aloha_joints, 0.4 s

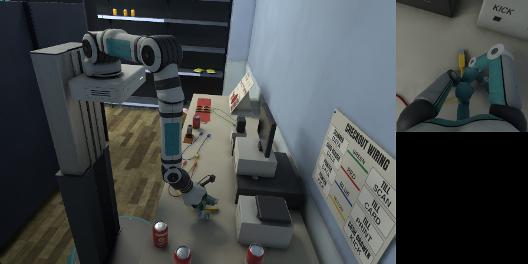R joints 37 79 100 -55 -36 146, 521 -201 23, 56 17 -81, -46 -75 -48, 38, tips 0 23 111, 19 -10 106, 19 26 143, 16 -19 78, -29 -9 143. Torso joints 981. Base. Camera 507 -940 760, -5 88 -46, 99 9 5
[0.654, 1.372, 1.752, -0.968, -0.622, 2.540, 0.24, 0.000, 0.023, 0.111, 0.019, -0.010, 0.106, 0.019, 0.026, 0.143, 0.016, -0.019, 0.078, -0.029, -0.009, 0.143, 0.981, 0.000, 0.000, 0.000]

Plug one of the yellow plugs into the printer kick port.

[0.644, 1.378, 1.742, -0.961, -0.621, 2.542, 0.23, 0.000, 0.025, 0.109, 0.019, -0.010, 0.105, 0.017, 0.024, 0.141, 0.016, -0.019, 0.079, -0.026, -0.009, 0.141, 0.981, 0.000, 0.000, 0.000]
